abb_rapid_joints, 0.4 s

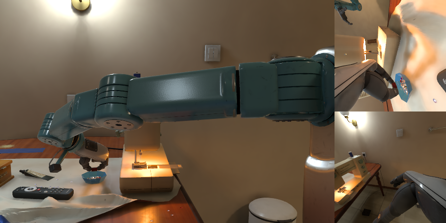R joints 73 44 -33 140 -113 85 -81, 446 -74 273, -3 74 -67, 100 -4 -9, 96, tips 15 -12 123, 21 106 124, 4 106 125. L joints 93 68 -109 39 -9 64 23, 583 587 47, 69 9 -72, -12 99 0, 7, tips 15 -31 124, 15 -61 125, 7 -45 63. Torso joints 187. Camera -355 522 359, 98 -17 -14, -17 -99 1
T_ROB_R: MoveAbsJ [72.8,44.2,-33.5,139.7,-112.6,84.5,-81.5], vmax, fine, tool0;
T_ROB_R: g_MoveTo 96.0;
T_ROB_R: Set_thumb [15.0,-12.0,123.1];
T_ROB_R: Set_index [21.2,105.6,124.3];
T_ROB_R: Set_middle [4.0,106.3,125.3];
T_ROB_L: MoveAbsJ [92.9,68.3,-108.7,39.0,-9.2,64.2,23.2], vmax, fine, tool0;
T_ROB_L: g_MoveTo 6.9;
T_ROB_L: Set_thumb [15.1,-31.0,124.1];
T_ROB_L: Set_index [15.5,-60.8,125.2];
T_ROB_L: Set_middle [6.6,-45.0,62.6];
Set_torso [187.2];

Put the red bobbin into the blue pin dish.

T_ROB_L: MoveAbsJ [87.6,64.6,-107.1,32.5,-5.8,66.1,20.0], vmax, fine, tool0;
T_ROB_L: g_MoveTo 0.0;
T_ROB_L: Set_thumb [16.1,-40.6,121.5];
T_ROB_L: Set_index [17.1,-51.4,122.3];
T_ROB_L: Set_middle [6.5,-45.0,62.5];
